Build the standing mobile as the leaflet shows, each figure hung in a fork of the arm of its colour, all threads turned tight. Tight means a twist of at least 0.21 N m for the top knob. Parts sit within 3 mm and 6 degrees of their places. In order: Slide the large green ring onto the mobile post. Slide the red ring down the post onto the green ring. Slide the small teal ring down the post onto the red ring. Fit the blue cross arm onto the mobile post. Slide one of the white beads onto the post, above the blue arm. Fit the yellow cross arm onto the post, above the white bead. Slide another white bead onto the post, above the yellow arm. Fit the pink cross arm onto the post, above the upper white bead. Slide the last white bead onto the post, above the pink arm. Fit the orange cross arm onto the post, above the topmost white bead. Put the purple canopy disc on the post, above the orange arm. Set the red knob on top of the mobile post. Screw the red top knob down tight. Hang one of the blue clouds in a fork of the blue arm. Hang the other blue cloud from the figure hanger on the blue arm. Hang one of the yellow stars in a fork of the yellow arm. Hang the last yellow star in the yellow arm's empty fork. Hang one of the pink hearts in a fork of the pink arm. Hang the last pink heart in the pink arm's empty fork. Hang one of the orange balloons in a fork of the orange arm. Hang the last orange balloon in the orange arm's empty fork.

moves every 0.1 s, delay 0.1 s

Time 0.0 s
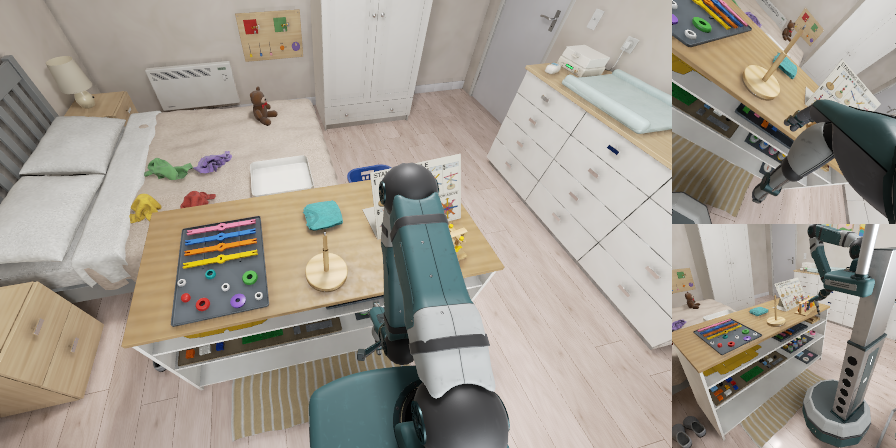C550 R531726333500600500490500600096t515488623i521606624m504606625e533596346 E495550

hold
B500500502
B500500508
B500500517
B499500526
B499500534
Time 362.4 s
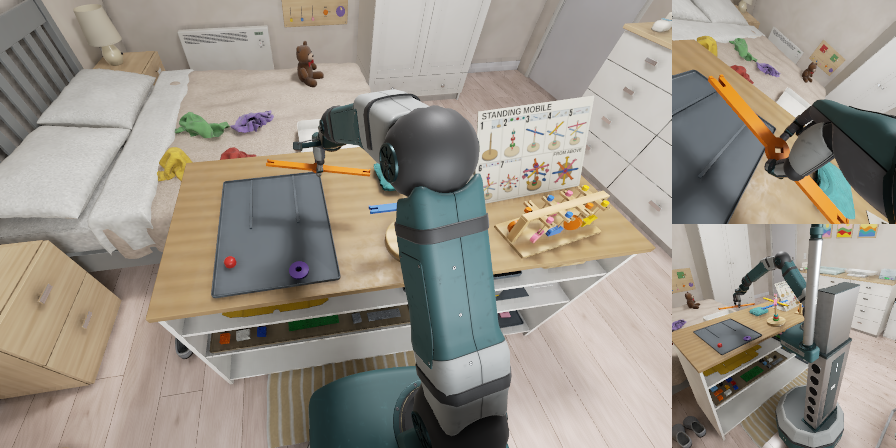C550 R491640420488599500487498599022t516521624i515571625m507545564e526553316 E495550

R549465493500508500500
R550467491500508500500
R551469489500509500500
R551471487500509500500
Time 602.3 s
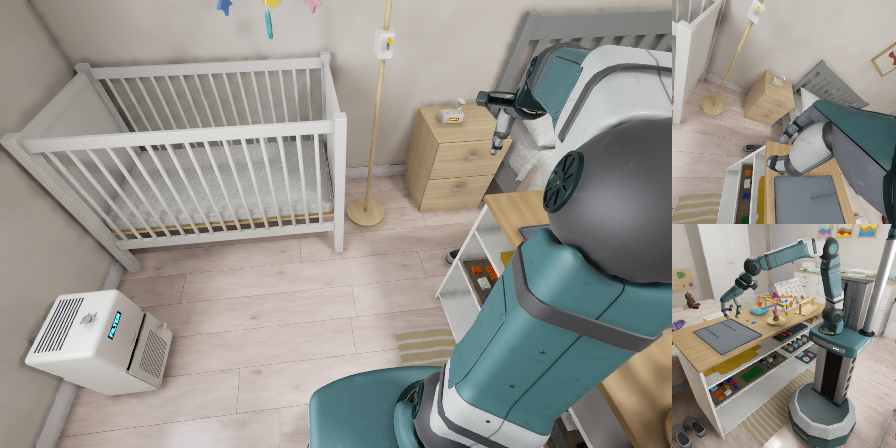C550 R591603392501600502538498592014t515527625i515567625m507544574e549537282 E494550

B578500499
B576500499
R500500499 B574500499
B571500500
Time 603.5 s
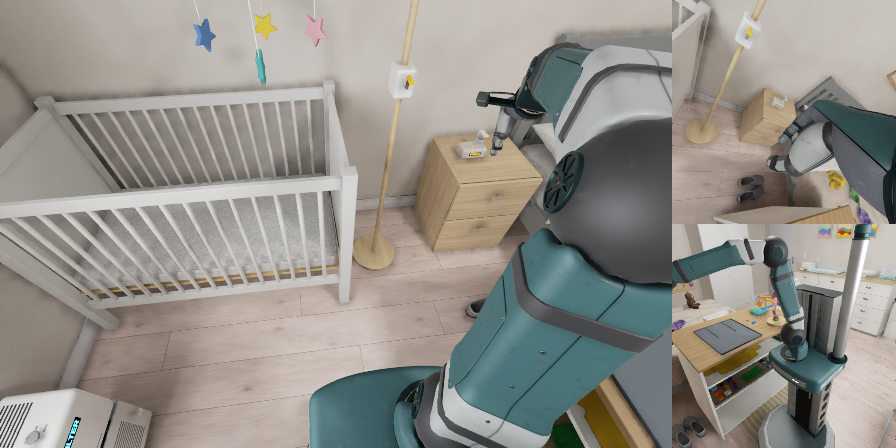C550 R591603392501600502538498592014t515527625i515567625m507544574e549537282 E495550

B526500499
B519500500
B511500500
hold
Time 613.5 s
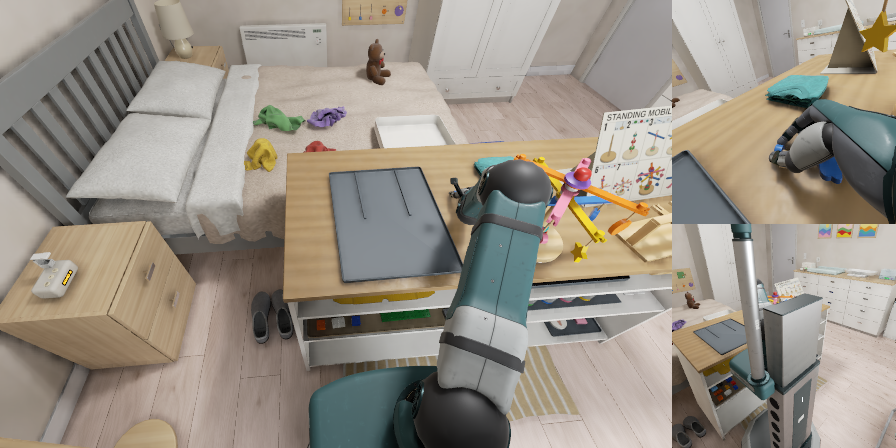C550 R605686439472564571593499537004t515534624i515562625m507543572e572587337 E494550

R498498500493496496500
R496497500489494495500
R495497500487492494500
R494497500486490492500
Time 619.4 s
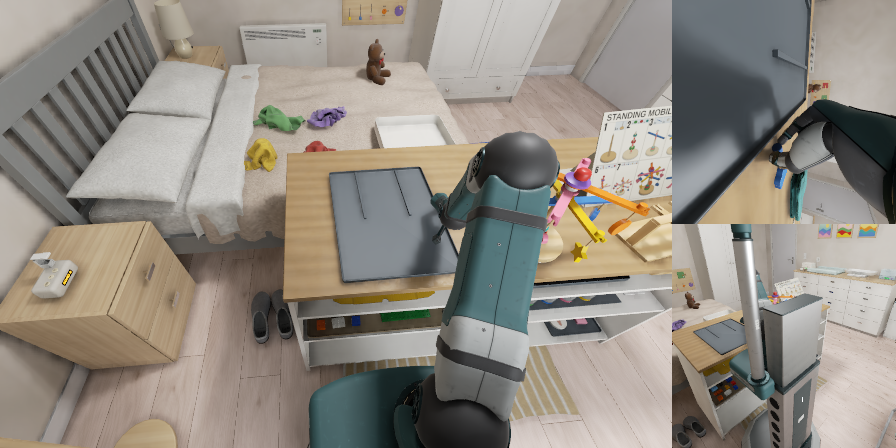C550 R595686416562573529459499591005t515534624i516563625m507543574e563570331 E494550

Rt500501500i500499500
Rm500500499
hold
Rt500501499m500500498
Rt500503499i500497499
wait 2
R498496501499502503500i500498500
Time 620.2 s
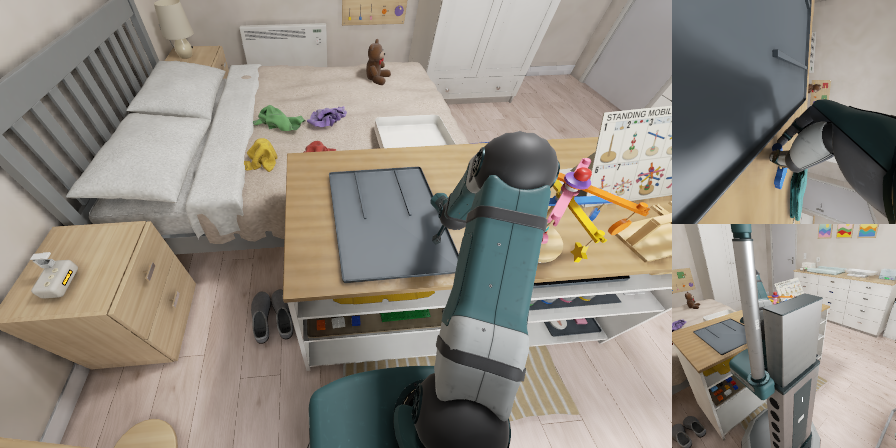C550 R595686416562573529459499591003t515535624i515562625m507543572e563570331 E494550

R495491502497504508500
R492485504495507512500
R491483505495509515500
R492482507495511515500
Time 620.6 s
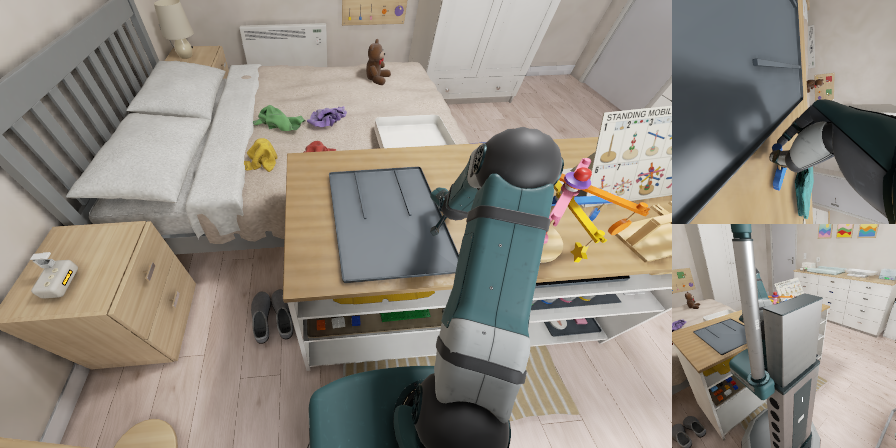C550 R592682417554581521465499594003t515535624i515562626m507543572e561568329 E495550

R492483507495512516500
R494483508496513515500
R496485509497513515500
R498486509498514514500
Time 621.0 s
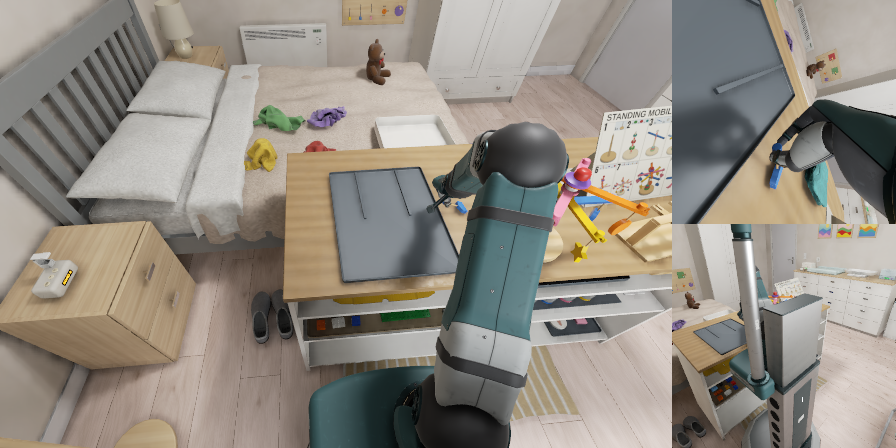C550 R589676419538592508482499598003t515535624i515562626m507543572e560564327 E495550

R499487508499515513500
R501488508500515513500
R502489507501515513500
R503491506501516512500
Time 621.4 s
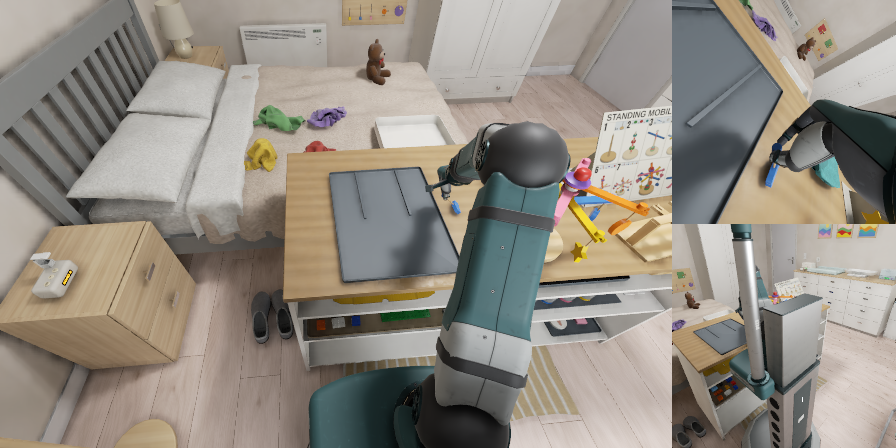C550 R588671423520598501504499600003t515535624i515562626m507543572e560564327 E495550

R504491505502516512500
R505492503502516511500
R506492502503516511500
R506493501504516511500
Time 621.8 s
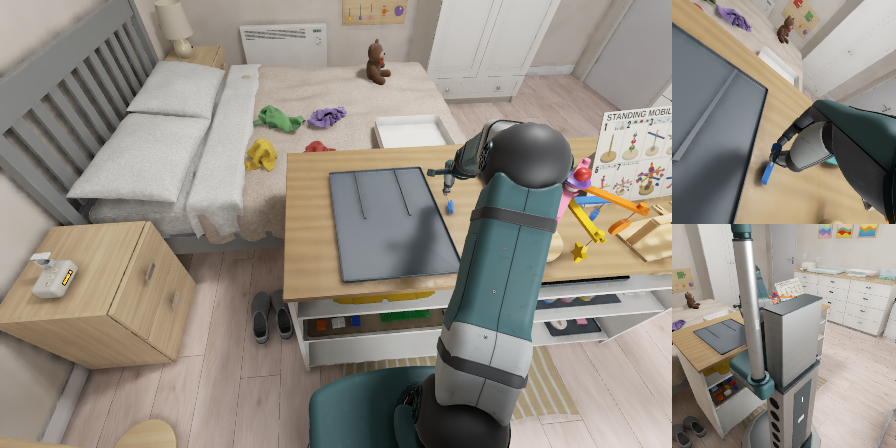C550 R589667424504600500526499596003t515535624i515562626m507543572e561564326 E495550

R506493500504517511500
R506494497505516510500
R506495495506516510500
R506495494506516510500
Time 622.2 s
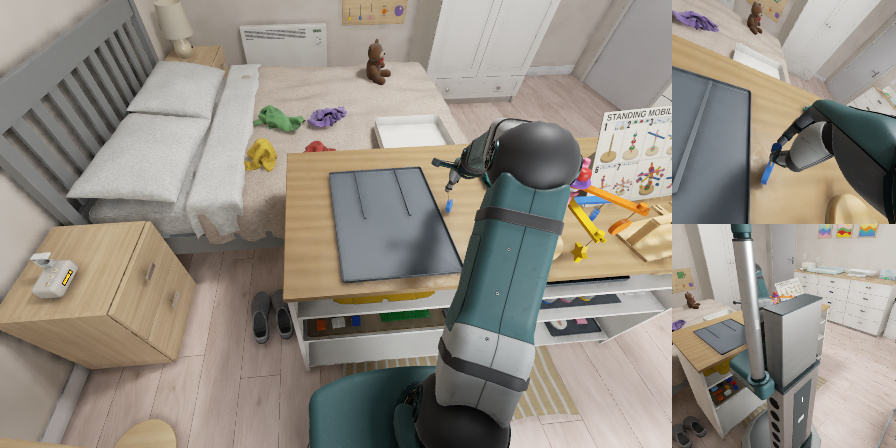C550 R591665424489599508548498588003t515535624i515562626m507543572e562563325 E494550

R506495494507516510500
R505494494508515510500
R504493494509515509500
R503490496510514509500
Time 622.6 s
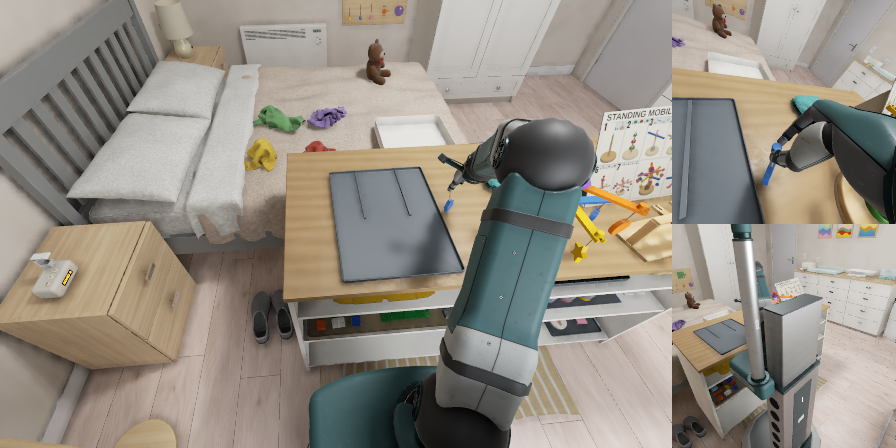C550 R592662422479595522567498574003t515535624i515562626m507543572e563560322 E494550

R502490497510514509500
R501490497511513510500
R501490497511512509500
R501492497508510507500
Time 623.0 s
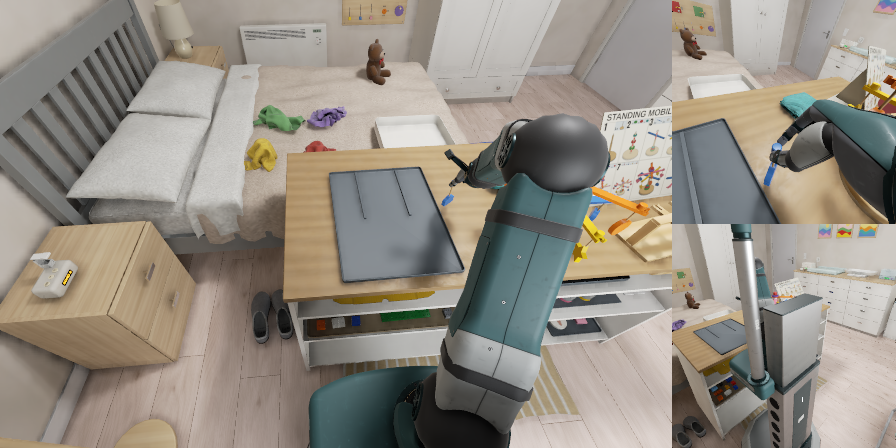C550 R593658422472587541580498560003t515535624i515562626m507543572e562557319 E494550

R501494499506507505500
R500497500503504503500
hold
R500500500500500500500
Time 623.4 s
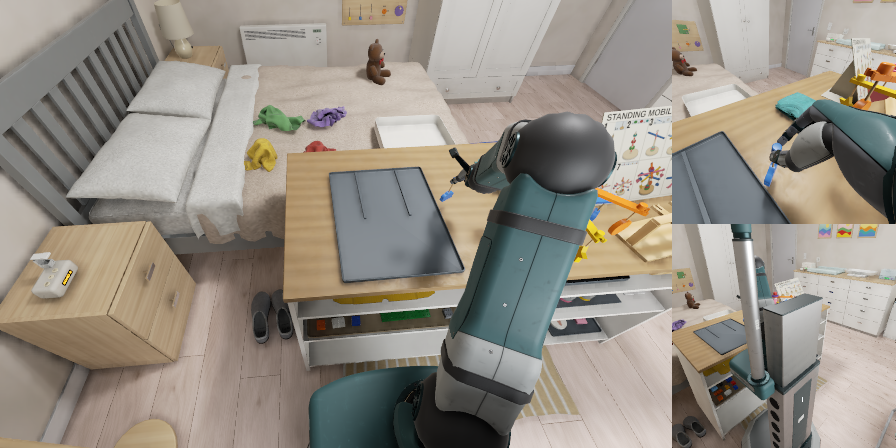C550 R593656422470582549585499552003t515535624i515562626m507543572e562556317 E494550

hold
R500500498
R501496490499501500500
R503492481
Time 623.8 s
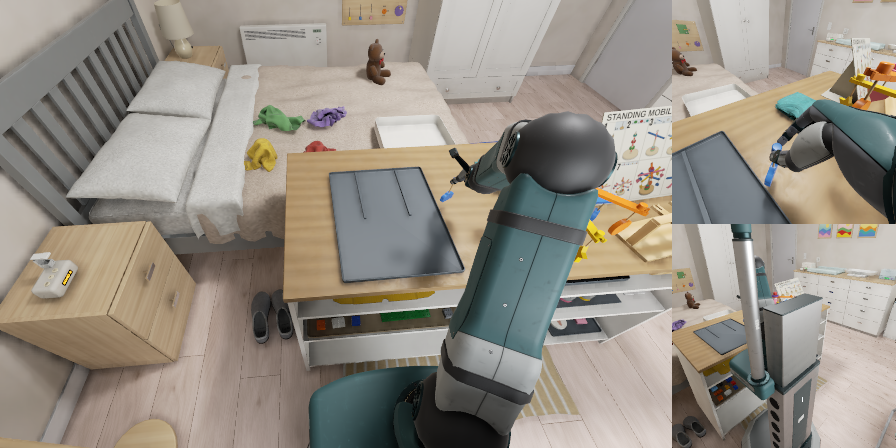C550 R593656421470582549585499553003t515535624i515562626m507543572e562555317 E494550

R505488473499502500500
R506487470498503500500
R507487468498503500500
R507487468498503500500
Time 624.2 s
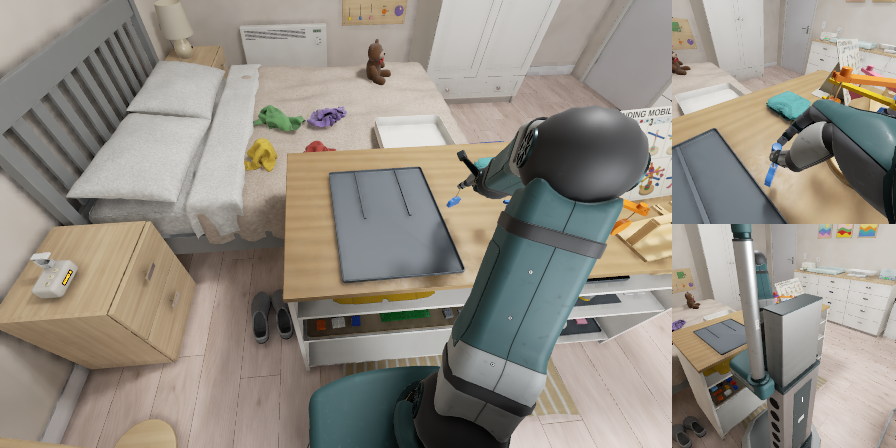C550 R595651410472583549587500550003t515535624i515562626m507543572e561550310 E495550

R507487467498503500500
R507487468498503500500
R507487468498504500500
R508487468498504500500
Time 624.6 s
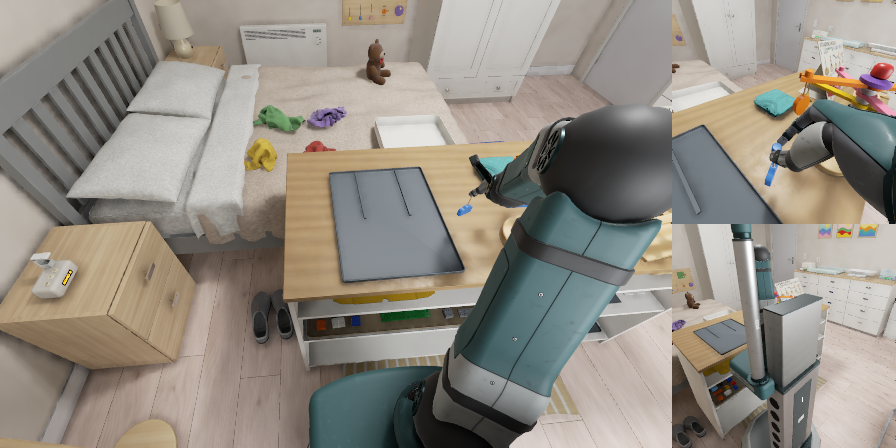C550 R598646397474584548589501546003t515535624i515562626m507543572e559544299 E494550

R508487468498504500500
R508488468498504500500
R509490470498504501500
R511493473497504501500
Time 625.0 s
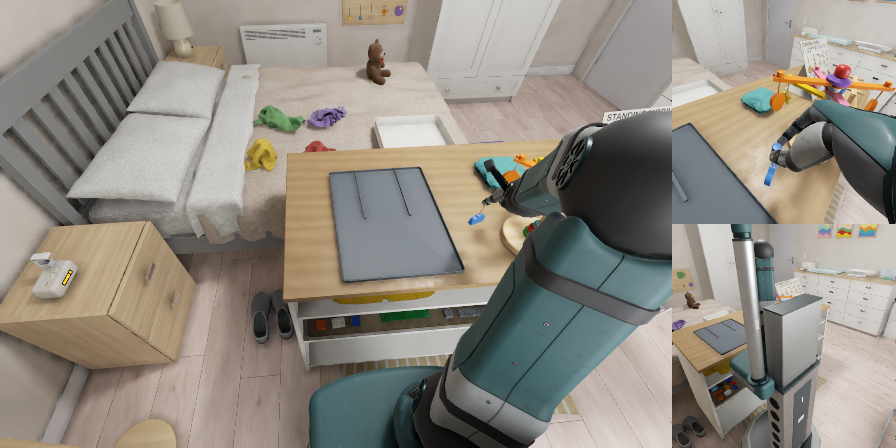C550 R601641384477585548591502540003t515535624i515562626m507543572e555539289 E494550

R512496477498504501500
R511498483499504500500
R507500490
hold
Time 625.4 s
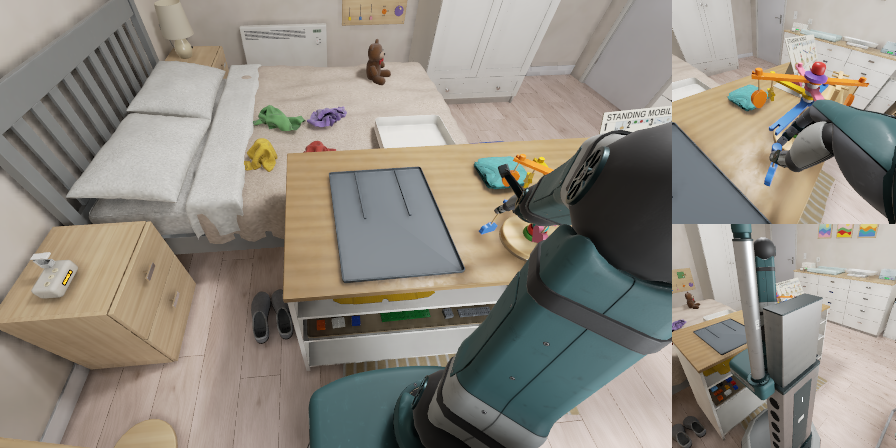C550 R605639375479585547594504535003t515535624i515562626m507543572e553537282 E494550

hold
hold
R503501510
R506501519500499500500
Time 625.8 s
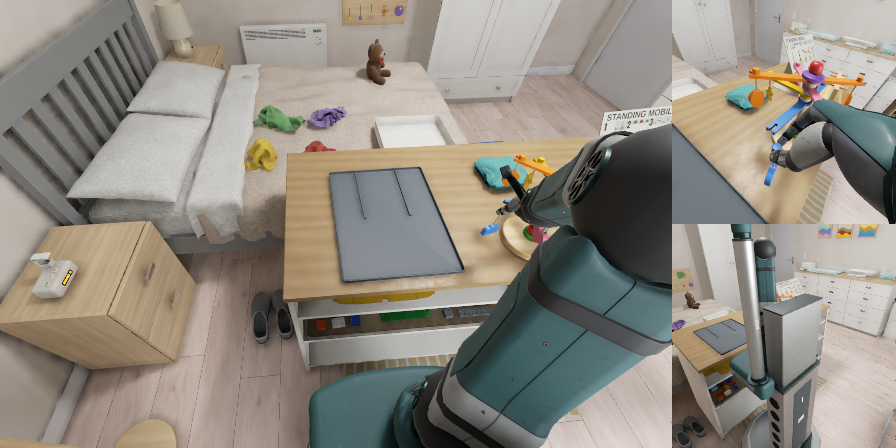C550 R606639375479586547594504535003t515535624i515562626m507543572e553537282 E494550

R509502525
R511501524500499500500
R513501516
R514500507500501500500
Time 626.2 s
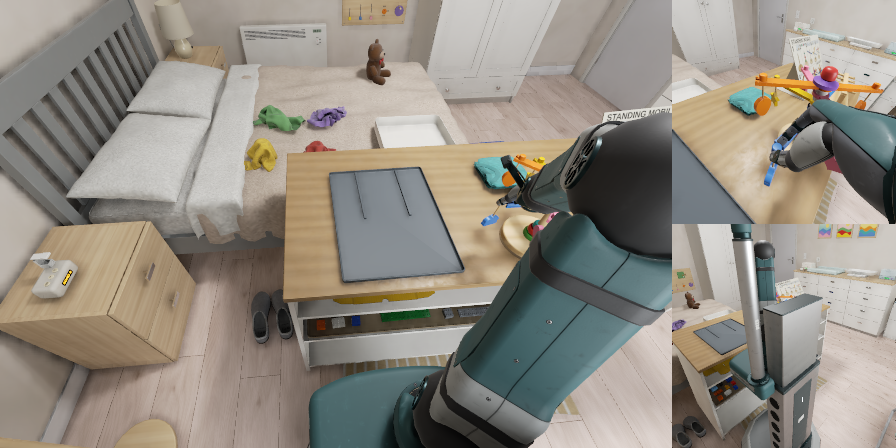C550 R610640385478586547593504536003t515535624i515562626m507543572e557539289 E495550

R514500501501502500500
R513500501501502500500
R511501501500502500500
R510501501
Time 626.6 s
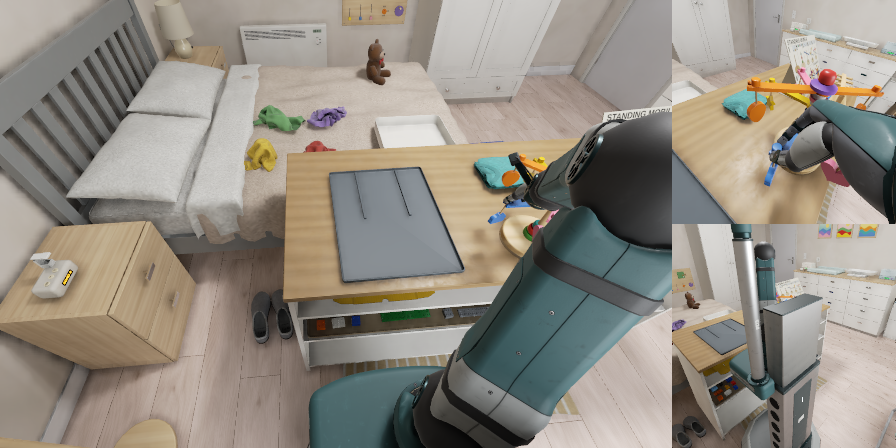C550 R615640386480586547594504534003t515535624i515562626m507543572e560541291 E495550

R506501500
R503502499
hold
hold
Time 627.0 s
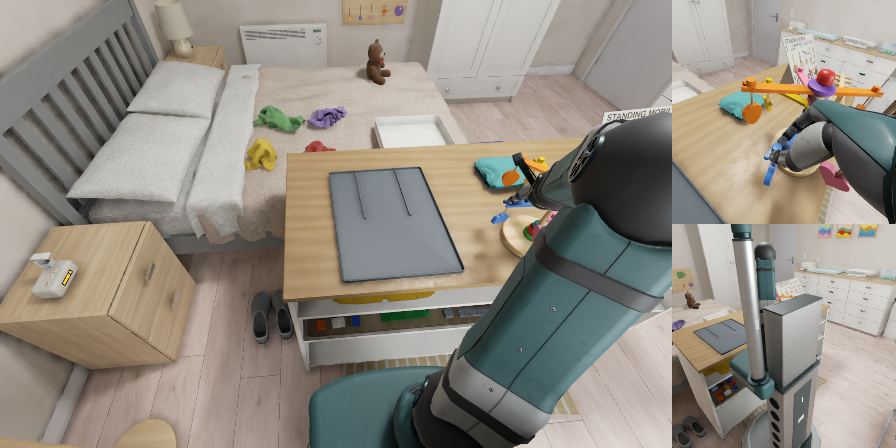C550 R617641386480586547594504533003t515535624i515562626m507543572e561541292 E495550

R500500500
hold
Rt500501500
Ri500499500
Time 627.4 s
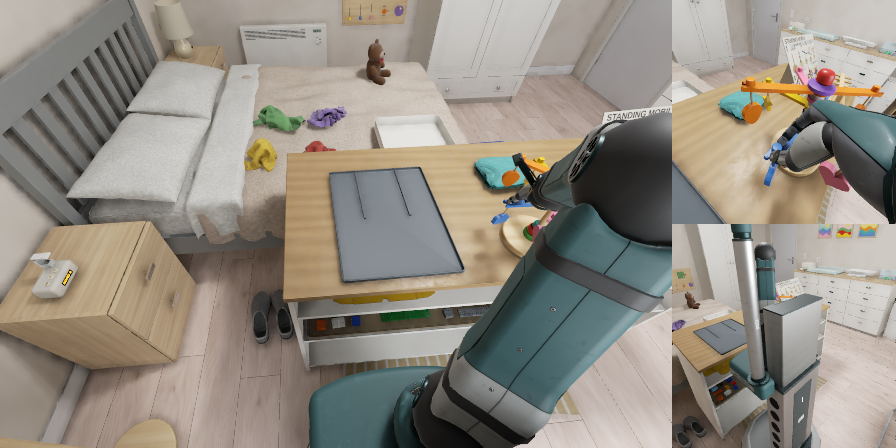C550 R617641386480586547594504533003t515535624i515562626m507543572e561541292 E495550

Rt500499500i500501500
Rt500497500i500504500
Rt500495500i500506500
Rt500493500i500505500m500500501
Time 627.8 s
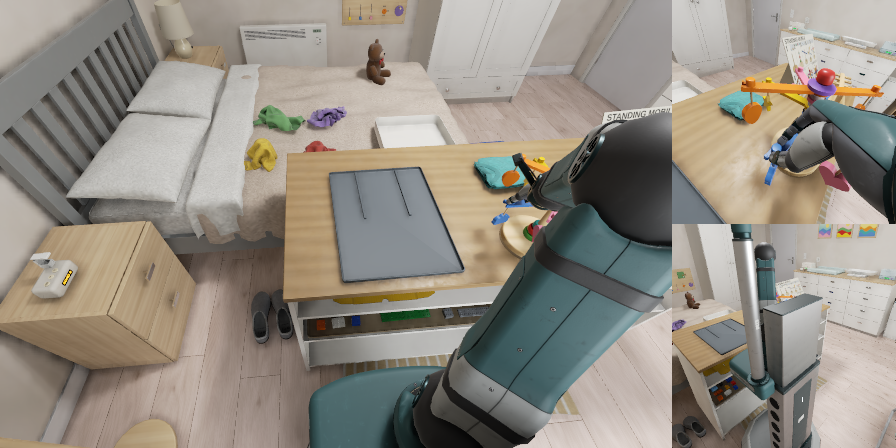C550 R617641386480586547594504533006t515533625i515564626m507543572e561541292 E494550

Ri500502500m500500502
hold
hold
Ri500499500
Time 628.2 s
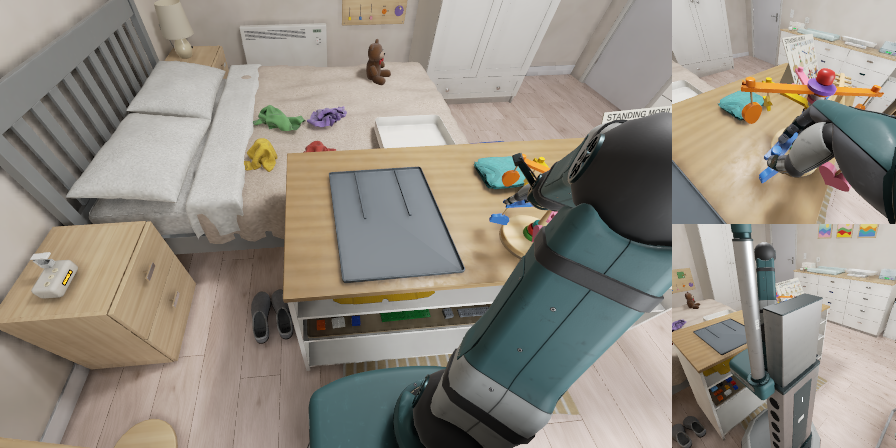C550 R617641386480586547594504533013t515527625i515568626m507543574e561541292 E494550

hold
hold
hold
hold
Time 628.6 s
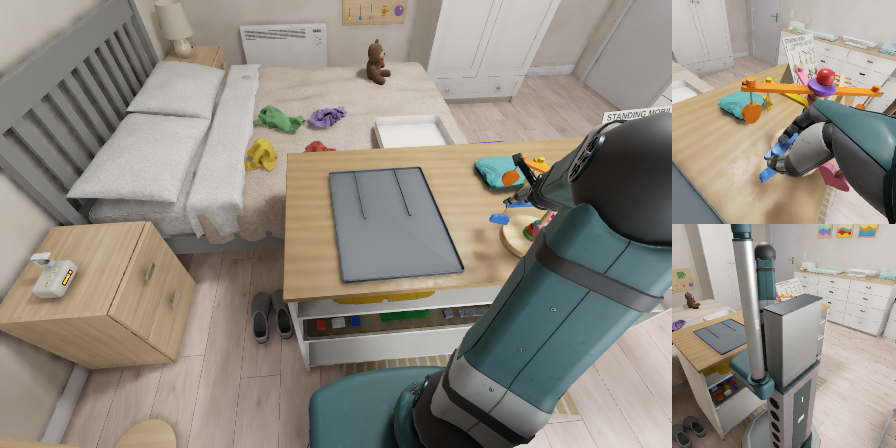C550 R617641386480586547594504533013t515527625i515567626m507543574e561541292 E494550

hold
hold
hold
hold
